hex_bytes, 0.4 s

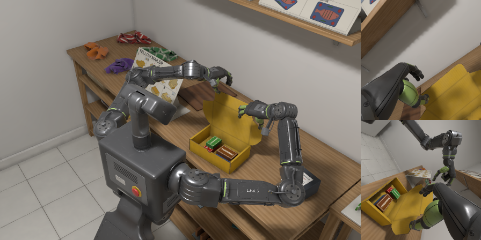R 292 896 1150, 2 88 47, -79 -27 55, 80, tips 15 -1 125, 24 94 126, 7 94 125, -10 40 66, -22 39 60. L 191 836 1321, 31 92 25, -73 40 -55, 45, tips 15 -17 124, 23 -77 125, 7 -77 125, -10 -40 66, -21 -39 60. Base. Camera 2022, 0 61 79, 100 0 0

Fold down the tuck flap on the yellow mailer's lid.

4C16468092DB87F7F929D8008008008008008008008008008008008008008008008057F7809800800800868800800800800800800800800800800800800800800800800800800
